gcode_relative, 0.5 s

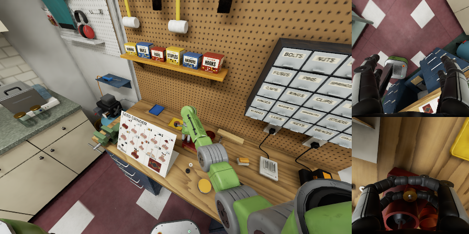R 626 -135 66, 0 0 -100, 96 -28 0, 0, tips 18 -9 126, 18 3 125, -18 18 130, -18 -20 130. L 180 668 257, 0 0 -100, 99 15 0, 126, tips 18 74 147, 18 -74 147, -18 -74 147, -18 74 147. Base. Head -6 44. Camera 115 -6 794, 71 -7 -70, -10 -99 0

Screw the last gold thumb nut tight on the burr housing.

T1 G91 G1 X4.8 Y-2.4 Z-0.3 A-0.1 B-0.3 C-18.1 S14.6
T1 M100 (thumb) 0.8 -6.4 4.8
T1 M100 (index) 0.0 15.9 8.9
T1 M100 (middle) 0.0 13.4 10.2
T1 M100 (ring) 0.0 -9.1 9.4
